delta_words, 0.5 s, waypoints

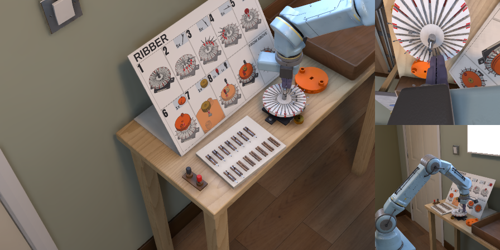R 178 1062 1017, 0 100 0, -96 0 27, 0. Camera 1887, -6 77 64, 100 8 0

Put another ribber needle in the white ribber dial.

R right 1 down 6 tipaway 0 close 1
